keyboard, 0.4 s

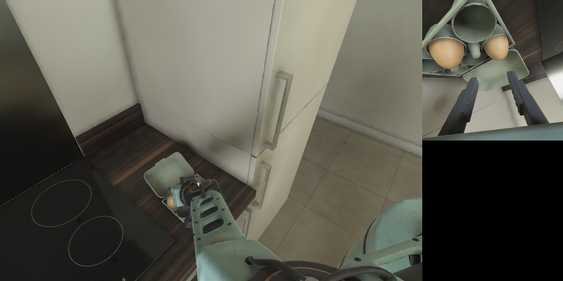R -103 623 463, -40 65 64, -90 -16 -40, 46. Camera 705, 0 68 74, 100 0 0

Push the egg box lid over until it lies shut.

> a78 r6 w13 e31 j21
